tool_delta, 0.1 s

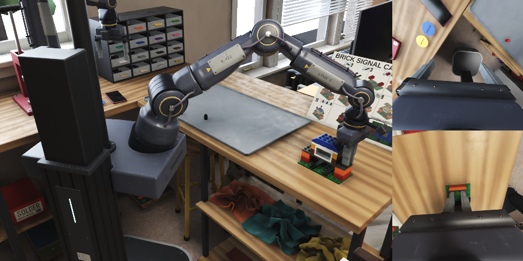R 460 627 933, 1 100 0, -78 0 -62, 14. L -360 432 1465, 0 100 0, 96 0 -29, 110. Base. Camera 700, -1 48 88, 100 3 0

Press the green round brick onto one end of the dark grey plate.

R500500502500500500486 L500501499500500500500 B500500500
